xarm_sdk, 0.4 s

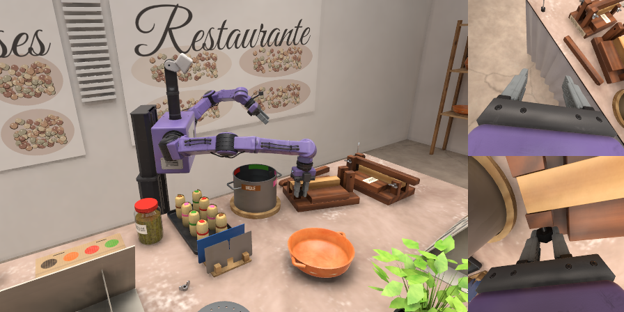R 647 -358 79, -8 -2 -100, 97 21 -9, 27. L 544 209 268, 70 -10 -71, -14 -99 0, 70. Base. Camera 383 -1591 752, -2 93 -37, 100 1 -3
right.set_servo_cartesian([647.4, -357.7, 79.3, -175.0, 0.4, 101.9])
right.set_gripper_position(243)
left.set_servo_cartesian([544.1, 209.5, 268.4, 179.8, -44.8, -7.6])
left.set_gripper_position(631)
base.move(0.0, 0.0, 0.0)

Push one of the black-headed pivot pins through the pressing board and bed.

right.set_servo_cartesian([645.8, -347.0, 78.2, -174.9, 0.1, 101.9])
right.set_gripper_position(0)
left.set_servo_cartesian([544.3, 209.5, 268.2, 179.8, -44.8, -7.6])
